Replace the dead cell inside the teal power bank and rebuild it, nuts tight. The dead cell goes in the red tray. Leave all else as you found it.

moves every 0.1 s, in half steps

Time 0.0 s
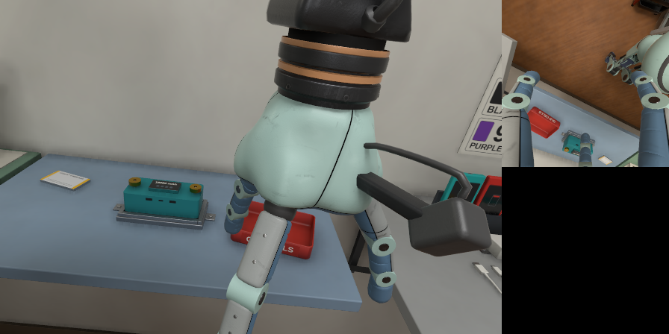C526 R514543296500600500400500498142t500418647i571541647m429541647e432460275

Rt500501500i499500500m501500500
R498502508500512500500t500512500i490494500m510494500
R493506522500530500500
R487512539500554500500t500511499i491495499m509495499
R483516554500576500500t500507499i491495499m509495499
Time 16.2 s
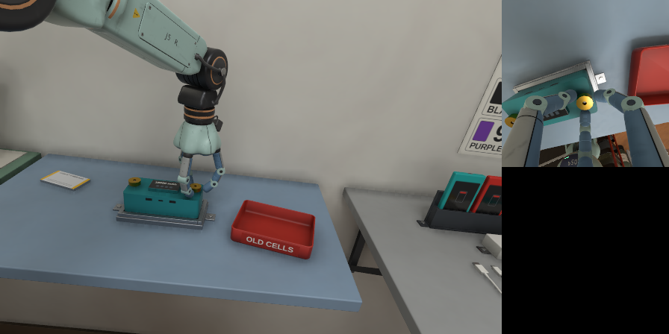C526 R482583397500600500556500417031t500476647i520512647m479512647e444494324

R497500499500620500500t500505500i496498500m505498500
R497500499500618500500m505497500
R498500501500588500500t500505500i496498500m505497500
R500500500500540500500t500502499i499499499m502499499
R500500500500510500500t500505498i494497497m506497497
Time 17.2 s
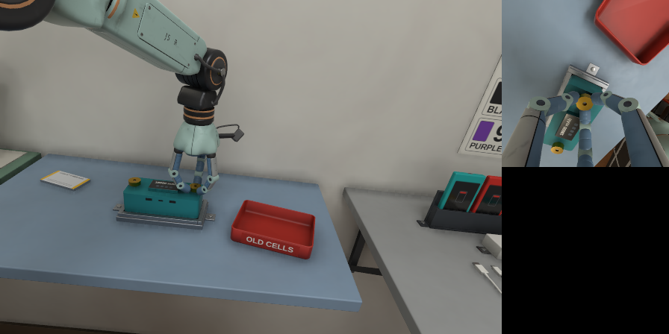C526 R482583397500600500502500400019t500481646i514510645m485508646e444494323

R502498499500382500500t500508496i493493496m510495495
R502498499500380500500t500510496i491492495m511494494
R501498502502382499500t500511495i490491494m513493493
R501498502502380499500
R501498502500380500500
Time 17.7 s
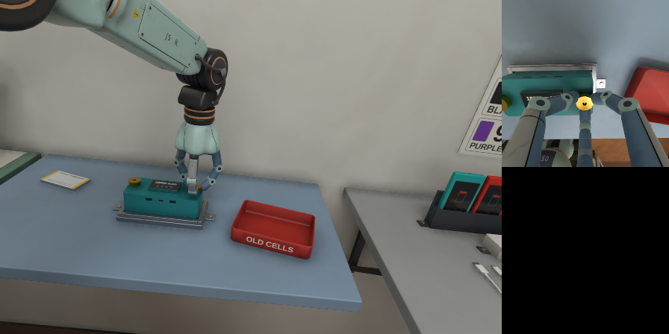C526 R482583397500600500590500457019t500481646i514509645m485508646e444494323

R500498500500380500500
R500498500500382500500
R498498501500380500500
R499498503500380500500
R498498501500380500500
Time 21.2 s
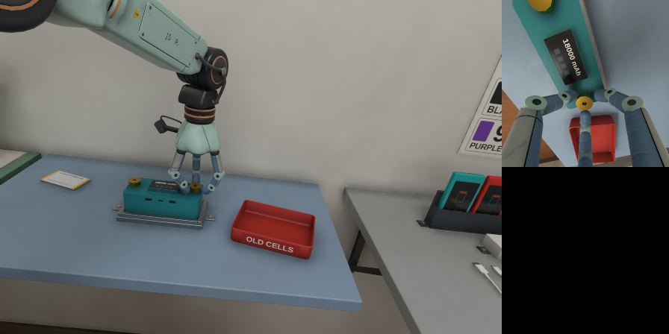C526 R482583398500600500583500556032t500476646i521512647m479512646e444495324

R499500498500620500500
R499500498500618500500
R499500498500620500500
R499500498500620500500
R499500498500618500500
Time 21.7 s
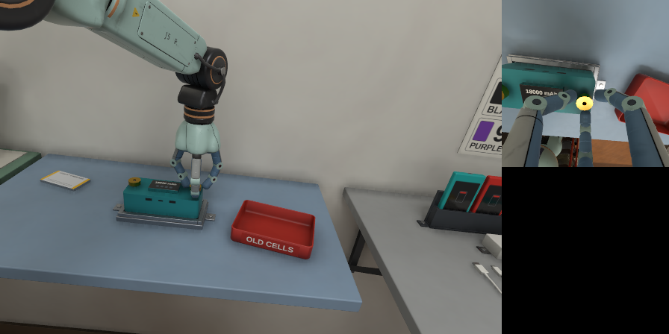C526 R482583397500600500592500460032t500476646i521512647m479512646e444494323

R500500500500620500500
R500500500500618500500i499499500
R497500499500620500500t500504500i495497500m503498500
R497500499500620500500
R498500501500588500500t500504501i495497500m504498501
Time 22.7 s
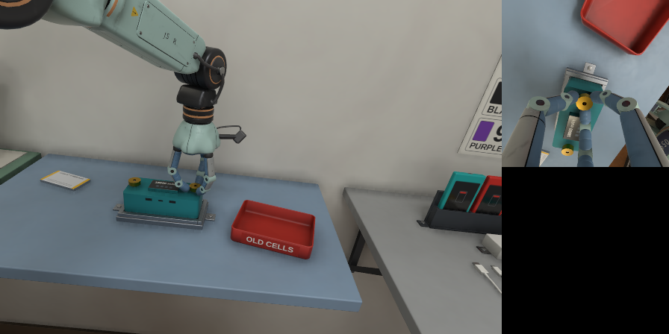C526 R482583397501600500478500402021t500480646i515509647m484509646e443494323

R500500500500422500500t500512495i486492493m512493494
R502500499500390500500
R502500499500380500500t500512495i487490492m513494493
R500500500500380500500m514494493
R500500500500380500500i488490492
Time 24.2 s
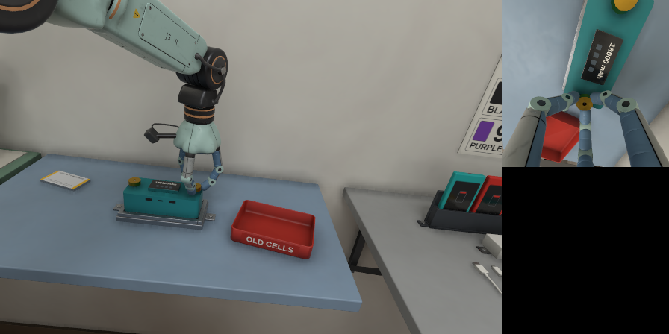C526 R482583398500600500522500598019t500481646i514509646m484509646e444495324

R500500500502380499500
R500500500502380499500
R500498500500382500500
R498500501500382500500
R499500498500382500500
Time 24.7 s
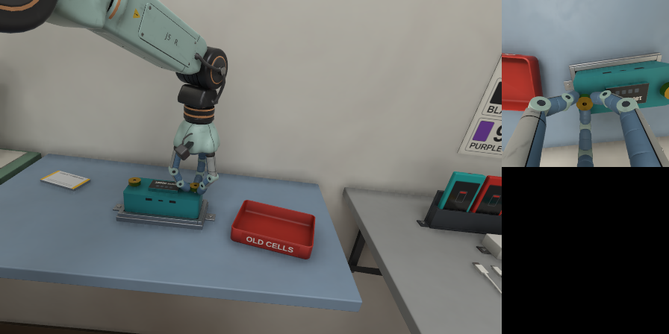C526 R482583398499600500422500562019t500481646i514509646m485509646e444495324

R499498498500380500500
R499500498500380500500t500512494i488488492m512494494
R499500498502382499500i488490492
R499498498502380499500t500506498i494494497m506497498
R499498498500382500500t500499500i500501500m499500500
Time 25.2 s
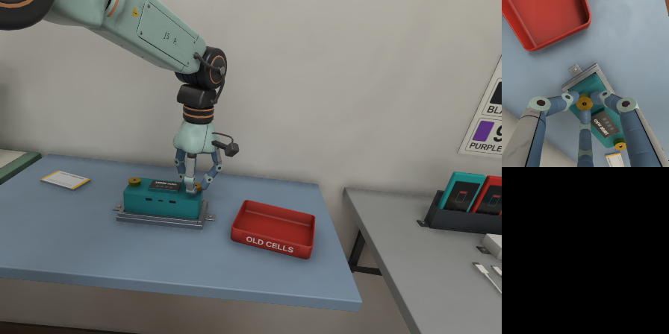C526 R482583397500600500415500447020t500481647i514509646m484509646e443494323

R500500500500442500500t500498500i502501500m498501500
R500500500500540500500t500496500i504502500m497503500
R500500500500600500500
R498500501500618500500m498501500
R499500503500618500500i503502500
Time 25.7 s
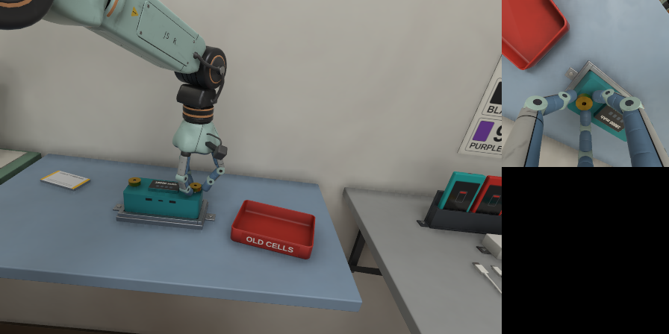C526 R482583397500600500401500487028t500476647i518511647m481511646e443494323

R501500502500620500500m499500500
R501500502500618500500i502501500m499501500
R501500502500618500500
R501500502498620501500
R502500499499620503500
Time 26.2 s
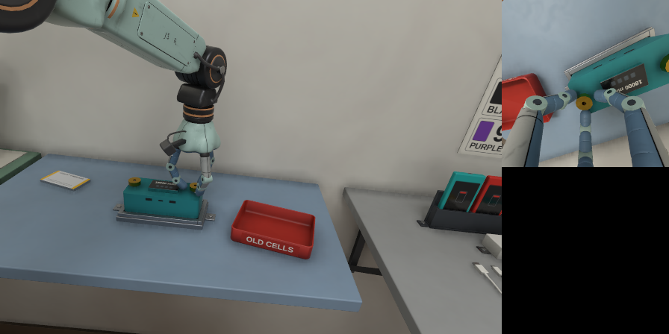C526 R482583398500600500455500589031t500476647i520512647m480512646e444495324

R502500499500618500500
R502500499500620500500m499500500
R501500502500620500500
R503500501500618500500
R502500499500620500500
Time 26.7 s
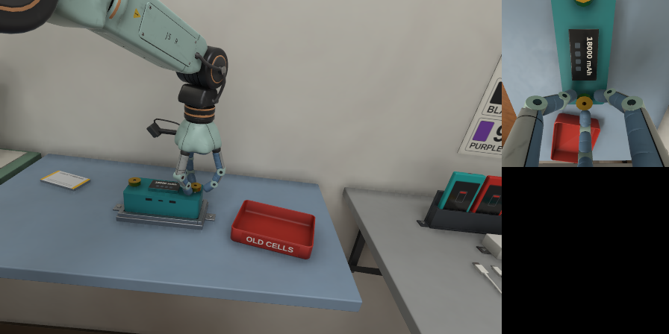C526 R482583398500600500561500580032t500476647i520512647m479512646e444495324

R501500497500620500500t500502500i499499500
R499500498500620500500t500505500i496497500m504498500
R500500500500618500500t500505500
R500500500500588500500t500505500i496498500
R502500499500540500500t500501500i496498500m504498500
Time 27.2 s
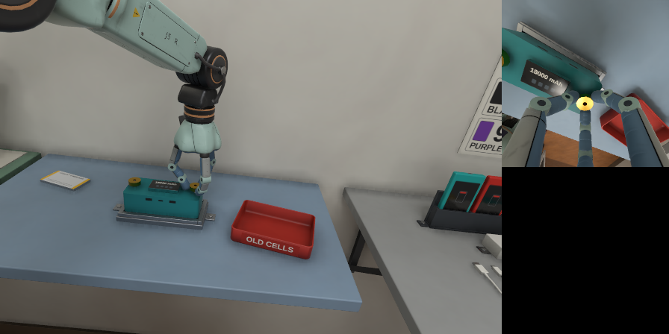C526 R482583397500600500600500497023t500481647i517509647m483510646e444495324

hold
Rt500505498i496498498m503498499
Rt500510496i491495495m507496496
R500500500500468500500t500515494i486492492m512493493
R500500500500420500500t500514494i486492492m513492493
R501500502500390500500i487491492
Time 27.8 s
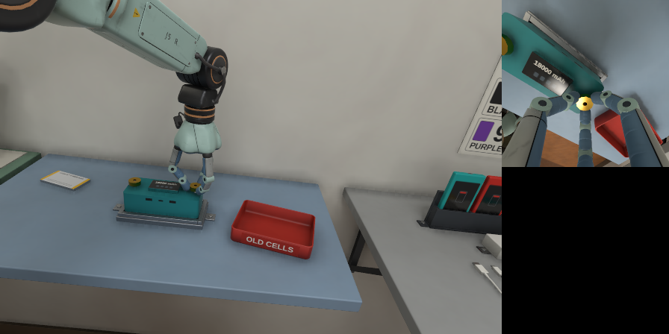C526 R482583397500600500599500514019t500482647i514510646m485509646e444495324

R499500503500384500500t500513494i488490492
R498500501500380500500i488490493
R498500501500380500500
R498498501500382500500
R498498501500380500500
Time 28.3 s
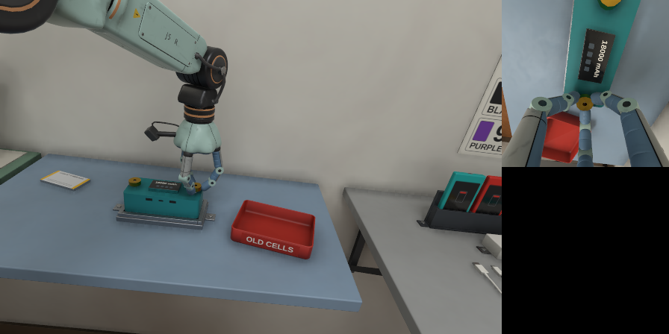C526 R482583398500600500522500597019t500482647i514510646m485509646e444495324

R498500501500380500500i489489493
R498500501500380500500
R497498499500380500500
R497498499501380502500
R499500498501380502500
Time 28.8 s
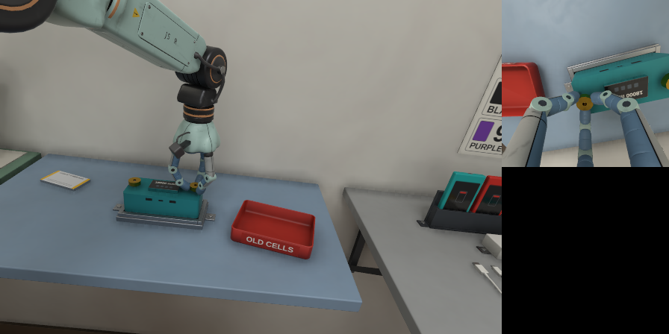C526 R482583398500600500422500563019t500482647i514509646m485509646e444495324

R499500498502380499500
R499498498502380499500
R499500498500382500500
R499500498500382500500
R499500498500380500500
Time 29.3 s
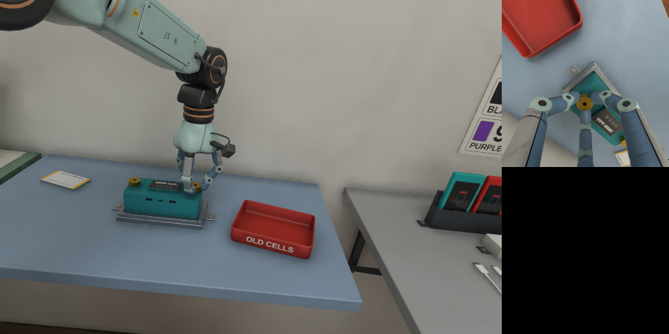C526 R482583397500600500405500468019t500482647i515509646m485509646e444494323

R499498498500410500500i489489493
R499500498500458500500
hold
R500500500
Rm510492494
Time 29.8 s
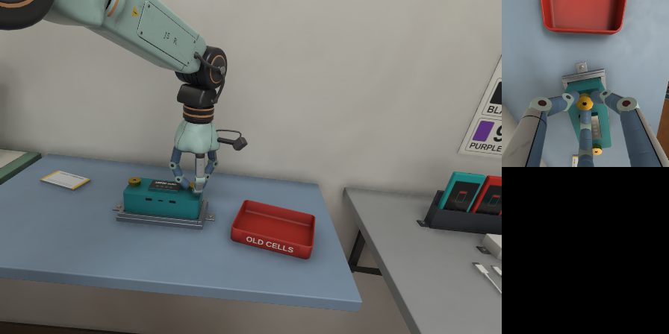C526 R482583397500600500434500425019t500482647i515508646m486509646e444494323

R500498500
R500494500
R500492500
R500492500
R500490500
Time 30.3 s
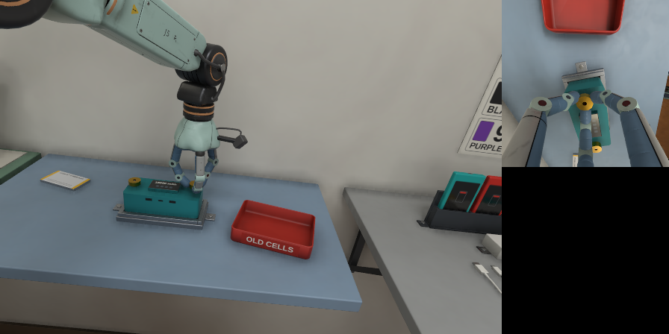C526 R482581397500600500434500425019t500482647i515508646m485509646e443494323

R500490500
R500492500
hold
hold
R502500499500502500500
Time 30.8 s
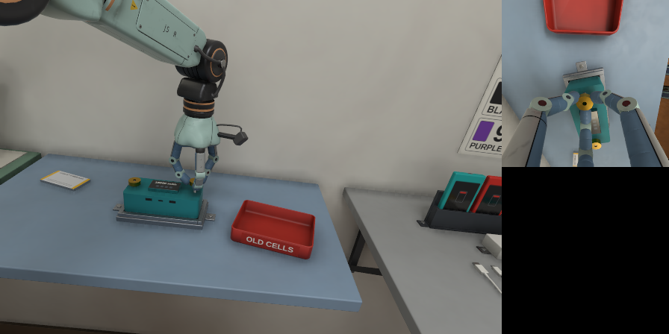C526 R482580397500600500434500425019t500482647i515508646m485509646e443493323

R503496494500516500500
R508492485500536500500
R512492476500560500500m509491494
R517496468500578500500
R520498465500590500500
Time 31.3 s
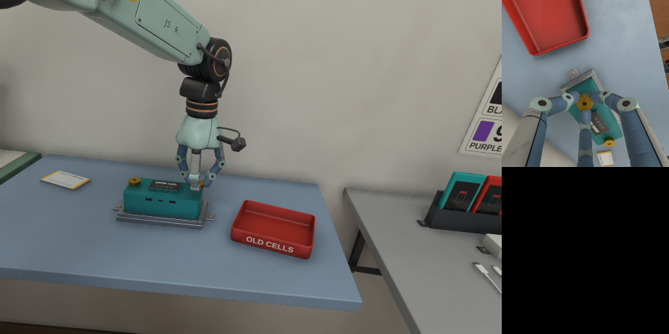C526 R484578392500600500409500459019t500482647i515508646m485508646e444490320

R521500462498596501500
R521500462498596501500
R522500461498598501500
R521500459499598498500
R521500462499598498500
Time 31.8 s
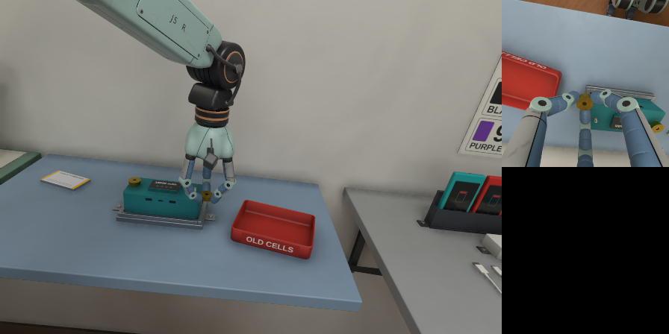C526 R490579382500600500412500547019t500481647i515508646m485508645e445485314

R520500460498598501500
R521498462498596501500
R521498462500598500500
R521500462500598500500
R521502462500598500500
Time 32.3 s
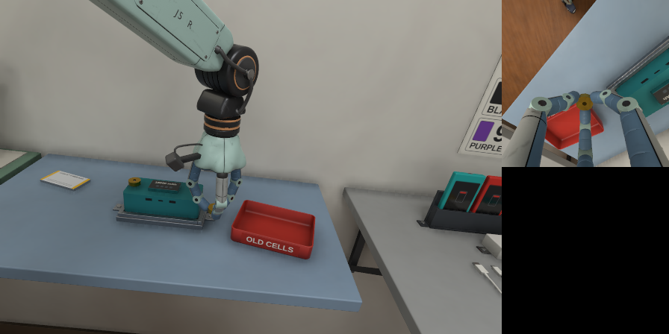C526 R496578371500600500483500599019t500481647i515508646m485508645e446481309

R521506462498596501500
R519528463498592501500
R519548467499582498500
R510556481500550500500
R502552492500520500500
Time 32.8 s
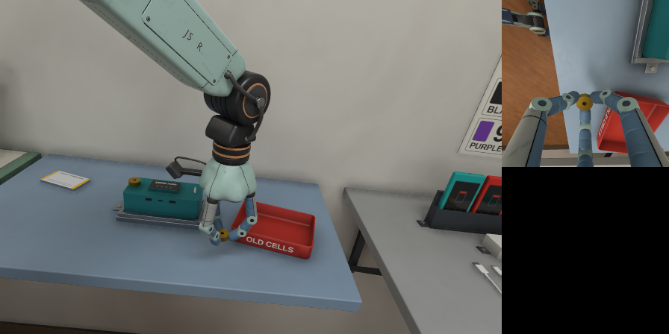C526 R500587363500600500555500583019t500481647i515508646m485508645e449481308

R501546497
R500538500t500514493i490489493m509491495
R501530502
R500524500
R500520500
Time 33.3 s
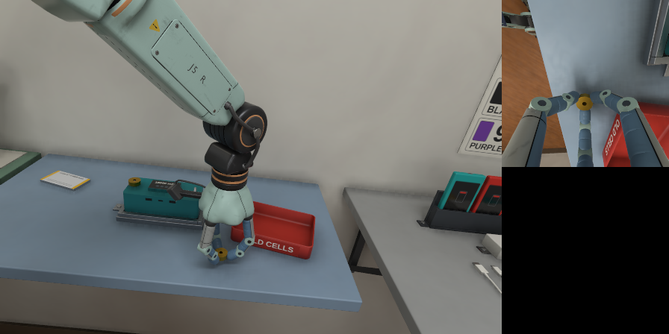C526 R501597362500600500557500582019t500481647i515508646m485508646e451485311

R498514501
R498510501
R500506500t500511495i492492495m507494496
Rt500504499i497497499m502498499
Rt500499500i501500500m499500500
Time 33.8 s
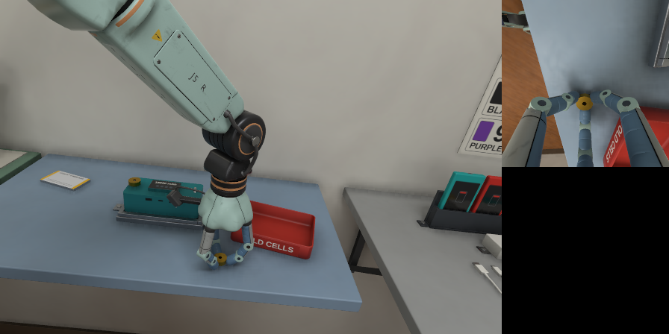C526 R500600363500600500557500582020t500481647i515508646m485508646e452486311

R500498500t500497500i503501500m497502500
Rt500495500i504502500m496502500
Rt500494499i507504500m493504500
Ri505504500m495503500
Rt500498499
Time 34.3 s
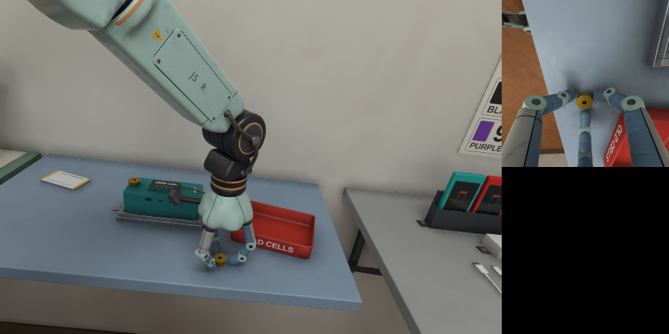C526 R500600363500600500557500582034t500474647i521512646m478512646e452486311

Rm499501501
R500498500
R500496500
R500492500
R500490500
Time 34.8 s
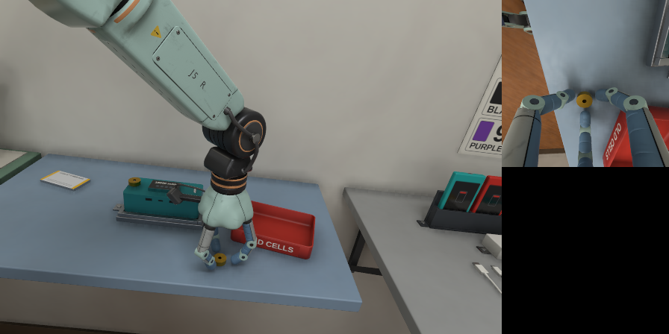C526 R500598363500600500557500582036t500474646i523513646m477513647e452486311

R500484500
R500478500m502499499
R500460500t500503499i495497498m506497498
R498440501500504500500t500499500i500500501m501500499
R485420510500522500500t500504499i495497498m505497498
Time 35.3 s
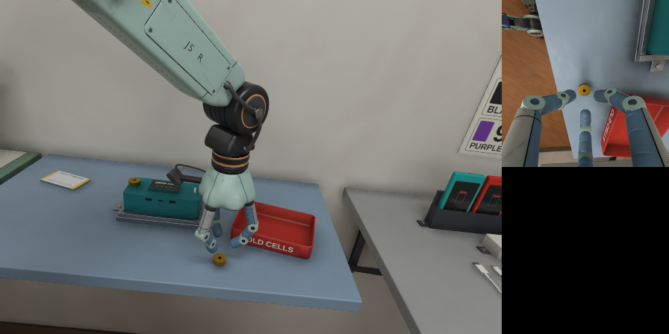C526 R500589363500600500558500582031t500475646i520512646m481511646e449482308

R468416521500544500500t500508498i491495496m510494496
R452444532498568501500t500511496i486492493m514492494
R440478541498586501500t500497501i504502502m495503502
R434496546500596500500t500493503
R432500547501598502500
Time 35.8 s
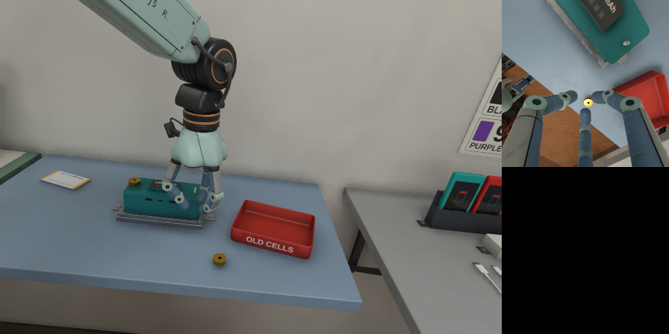C526 R485577373501600500598500520028t500476646i519511646m481511646e441478308

R433500544501596502500
R433500544500598500500
R432500547500598500500
R434502546500596500500
R433502544500598500500
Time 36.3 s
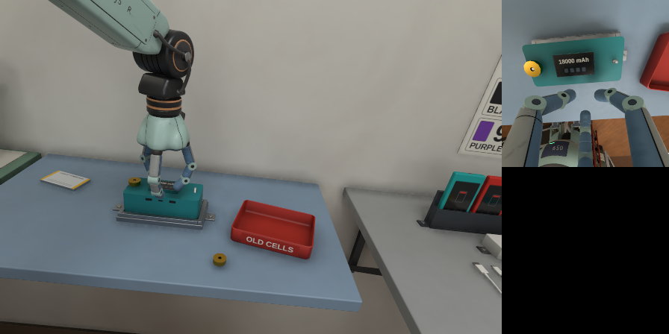C526 R467577385501600499576499435034t500475647i521512646m479512646e434480312

R433500544501598502500
R438500542503592501500
R444500539500584500500
R453502531500568500500
R465504523500552500500
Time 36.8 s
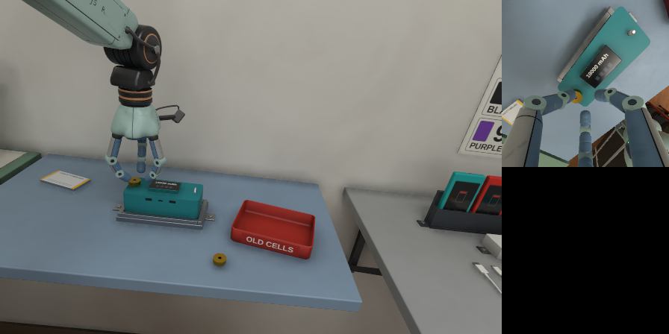C526 R453577395500600500515500401034t500475647i521512646m479512646e429483318

R477504517500534500500
R485506510501520502500
R493506504501510502500
R500502500
hold
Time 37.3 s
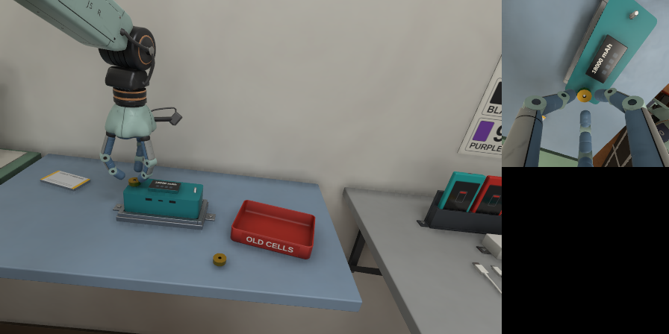C526 R449578397500600500497500400034t500475647i521512646m479512646e428484319

hold
R500514500
R498524501t500506500i496498500m504498500
R498522501
R500512500t500506500i496498500m504498500
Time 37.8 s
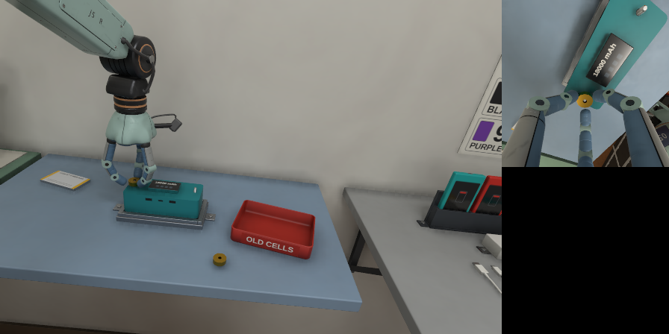C526 R449582398500600500497500400026t500479647i518511647m481511646e428485320

R500506500t500501500i496498500m504498500
Ri496498500m504498500
Rt500503499i499499500m501499500
R500502500500498500500t500508497i494496497m505497497
R500502500500480500500t500513495i489494494m510494494
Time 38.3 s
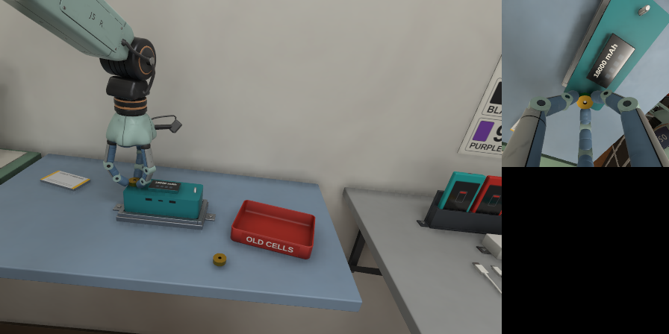C526 R449583398500600500500500400021t500481647i516509646m484509646e428486321

R502502499500456500500t500513494i487492492m512493493
R501500497500430500500t500510495i490494494m509495495
R502500499502408499500t500511495i490492494m511495494
R502500499502392499500t500512494i489491493m513495493
R502500499500384500500t500513494i487490492m515494492
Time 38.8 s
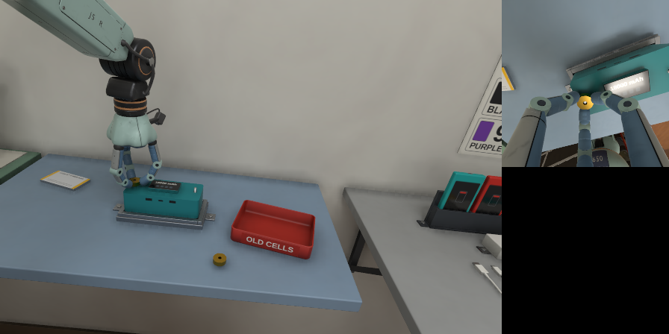C526 R449583398500600501571500429019t500482646i515510646m484508645e428485320

R503500501500380500500m515495493
R503500501500390500500
R502500499500432500500
R500500500500474500500
hold
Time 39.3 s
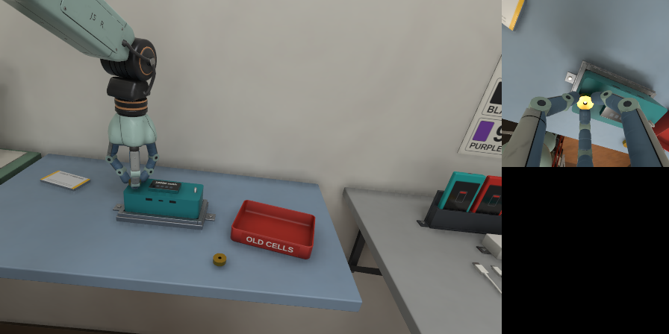C526 R449583398500600500599500486019t500482646i515510645m485508645e428486321

Rt500511495i490490494m512497495
R500500500500492500500t500509496i493492495m510498496
R501500502500452500500
R501500502500408500500
R501500502502388499500i491492495
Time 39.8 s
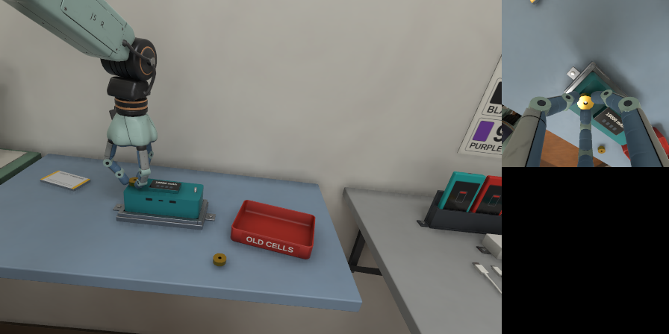C526 R449583398500600500595500532020t500482646i516509645m485509645e428486321

R501500502502384499500t500511495i489492494m511496495
R499500503500384500500t500512495i488491493m512495494
R499500503500384500500i487490493m513494494
R499500503500386500500
R498500501500384500500
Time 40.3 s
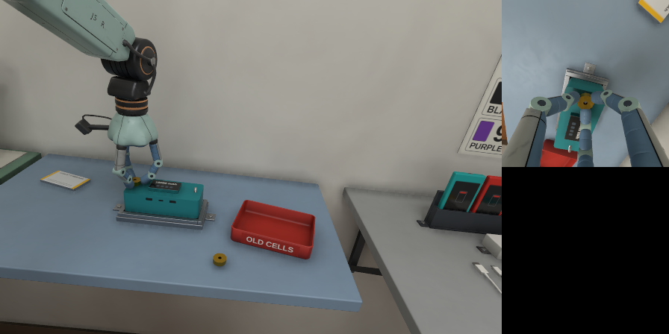C526 R449583398500600500516500599020t500482646i515509646m485509645e428486321

R498500501500384500500
R498500501500384500500
R496500500500384500500
R496500500500386500500
R497500499500384500500
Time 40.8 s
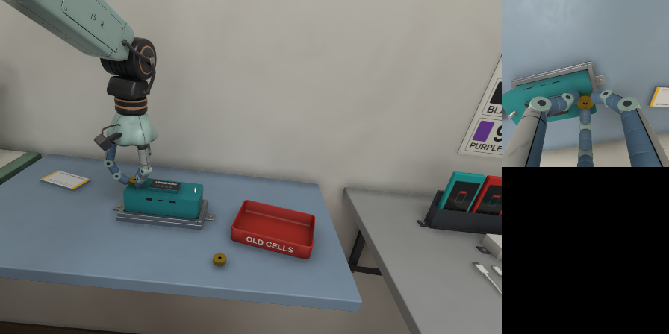C526 R449583398500600500420500561020t500482646i515509646m485509645e428486321

R497500499500382500500
R498500496500384500500
R498500496500384500500
R498500496500384500500
R498500496500384500500t500509496i491493495m510497495
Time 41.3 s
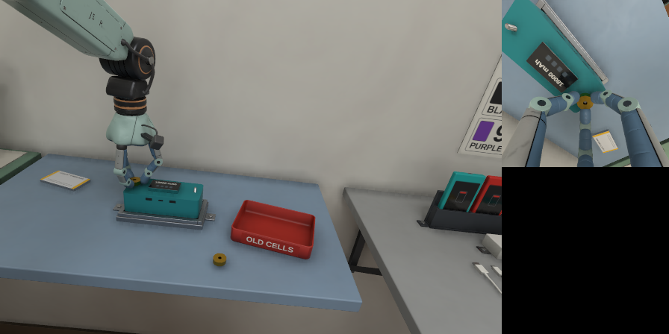C526 R449583398500600500409500458020t500481647i515509646m485509646e428486321

R498502496500384500500t500503499i497498499m504499499
R500502496500400500500t500499500i501501500m499501500
R501500497500482500500t500497500i503502500m497502500
R499502498498570501500t500497500i504502500m497503500
R498502501498612501500i503501500
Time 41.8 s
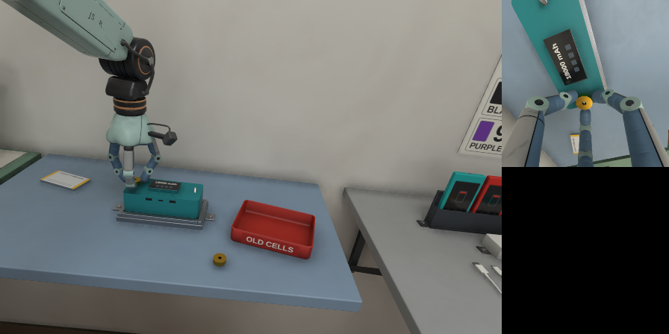C526 R449583398500600500424500435026t500478647i518511646m482510646e428486321

R498500501500620500500m499501500
R500500500500620500500t500499499m499501500
R501500502500620500500t500499500i501501501m498501501
R501500502500620500500t500499500
R501500502500618500500
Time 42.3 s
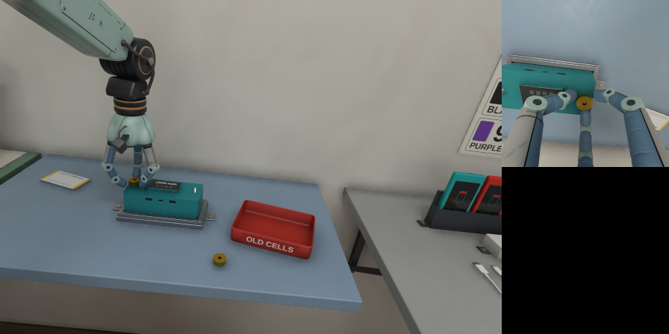C526 R449583398500600500408500540031t500476647i520512647m480512646e428486321

R501500502500618500500i501500500
R501500502500620500500
R500500500500620500500
R502500499500618500500
R502500499500620500500
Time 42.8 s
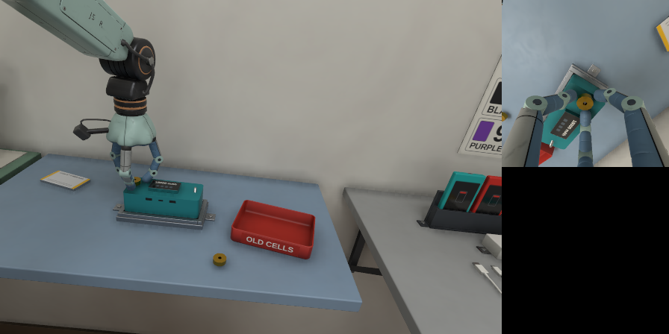C526 R449583398500600500508500600031t500476647i521512647m480512647e428486321

R503500501500620500500
R502500499501618502500
R502500499501618502500
R502500499500618500500
R500500500498618501500
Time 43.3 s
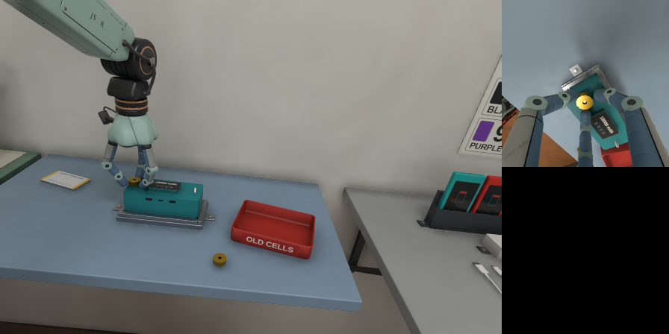C526 R449583398500600500593500537031t500476647i521512647m480512647e428486321

R499500498500618500500
R501500497500618500500
R499500498500620500500
R499500498500620500500
R499500498500618500500
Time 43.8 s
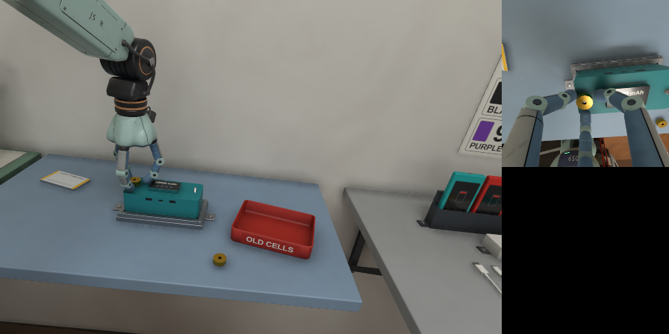C526 R449583398500600500581500441031t500476647i521512647m480512647e428486321

R499500498500618500500t500505500i495498500m504497500
R498500501500618500500
R498500501500612500500t500505500m505497500
R500500500500568500500t500502499i499499499m501499499
R501500497500526500500t500505497i495497497m505497497
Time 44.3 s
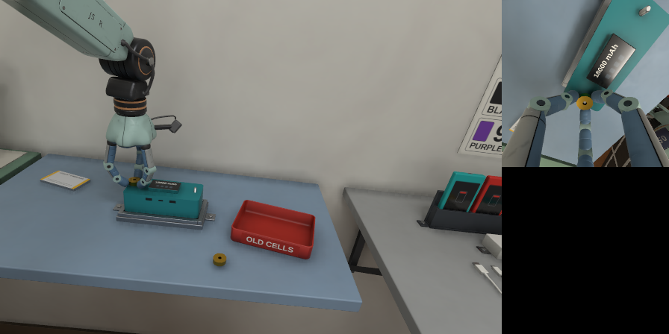C526 R449583398500600500497500400023t500479647i517510646m484509647e428485320

Rt500509495i489494494m510494494
Rt500513494i486492492m514492492
R500498500498490501500i487493493m513493493
R500498500500450500500
R500498500500406500500i488494494
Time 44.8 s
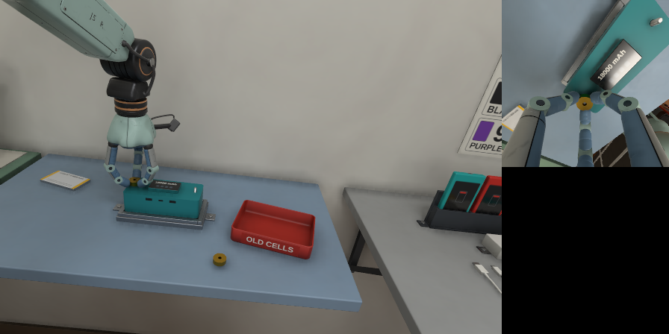C526 R449583398500600500522500402020t500481646i515508645m485509645e428486321

R500496500500386500500t500510496i489495495m511493495
R500498500500380500500t500511495i488494494m512492493
R500498500500380500500
R500498500500382500500i488493494
R500498500500382500500m513493493
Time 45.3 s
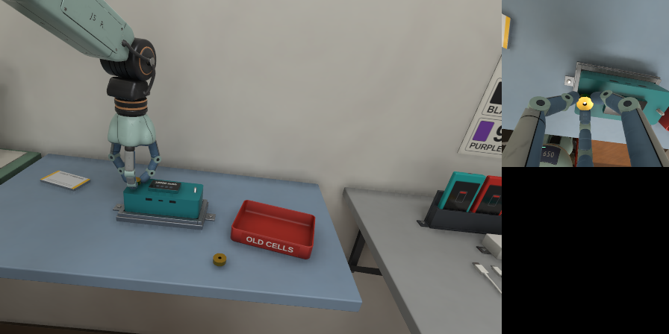C526 R449583398500600500597500476020t500481646i515509645m485508645e428486321

R500498500500380500500
R500498500500380500500
R500498500501382502500
R500498500501380502500
R501498502500380500500
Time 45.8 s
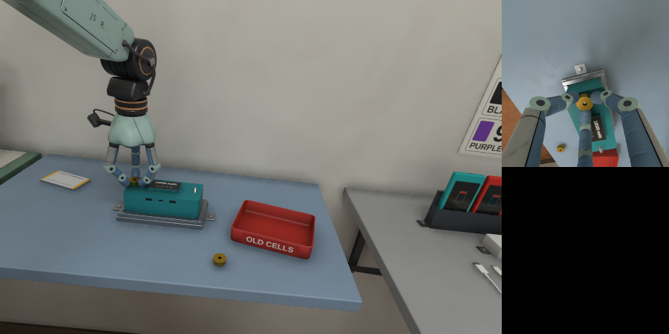C526 R449583398500600500564500577020t500481646i515509645m485509645e428486321

R500498500500382500500
R498498501500380500500
R498498501500380500500
R498498501500380500500
R497498499500382500500
